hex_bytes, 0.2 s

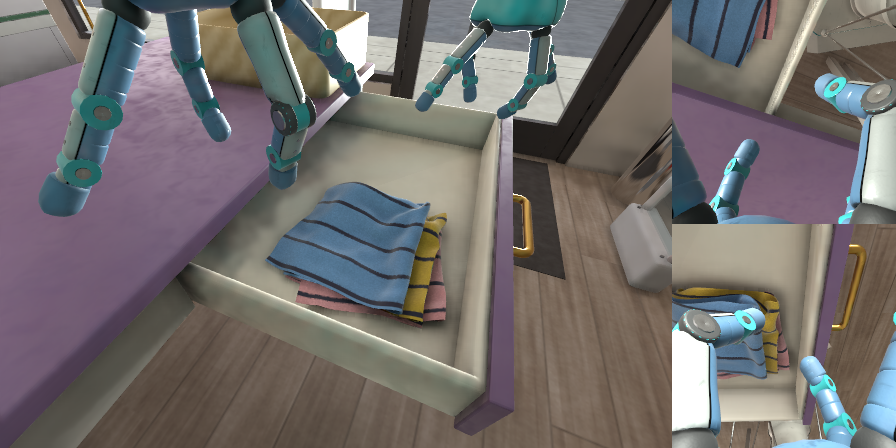R 184 143 356, 3 100 -4, 40 -4 -92, 40, tips 0 -27 123, 96 0 109, 0 27 123, -96 0 108. L -58 96 168, 0 100 1, 69 0 -72, 60, tips 0 37 123, 96 0 108, 0 -37 123, -94 0 110. Base. Head -8 45. Camera 1019, 0 71 71, 100 0 0

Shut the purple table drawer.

88B88680482D7AA9DBAF48008008008008008008008008008008008007096F478B81B815867863800800800800800800800800800800800800800800800800800
